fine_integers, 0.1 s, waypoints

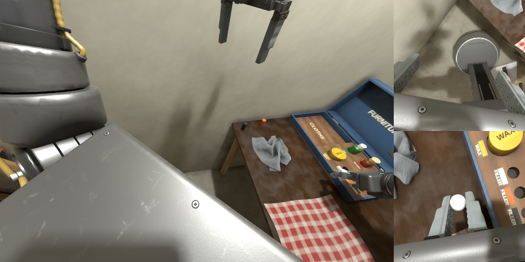R 536 -311 102, 40 30 -87, 59 -81 0, 19. L 440 149 452, 0 0 -100, -34 -94 0, 110. Head 35 55. Camera 109 41 587, 47 33 -82, 57 -82 0
53634,-31099,10171,-27431,-8941,-7335,1901,43981,14934,45239,-30937,5414,-8,11000,6097,9604

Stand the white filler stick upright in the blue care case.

60872,-36194,10124,-28677,-6280,-7699,1417,44003,14934,45220,-30945,5375,-4,11000,6105,9567
